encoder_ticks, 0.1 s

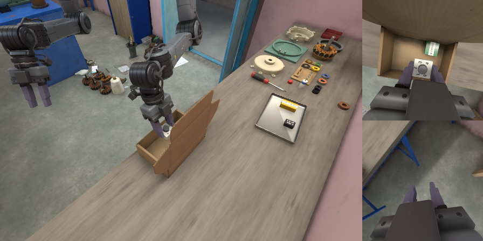R joints -3 -4 -1 113 -7 -82 -4, 501 -191 950, 46 9 -88, 20 -98 0, 36. L joints 16 12 -18 90 -4 -96 75, 536 253 901, 16 25 -95, 83 -56 0, 45. Torso joints 534. Base. Camera 917 328 1409, -64 -3 -77, -8 100 2
2017,1997,2033,3332,1971,1110,1998,36,2225,2188,1841,3069,2006,958,2907,45,534,0,0,2048

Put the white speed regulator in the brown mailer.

2016,1995,2034,3333,1970,1109,1997,36,2263,2167,1810,2962,2015,1027,2918,43,534,0,0,2048
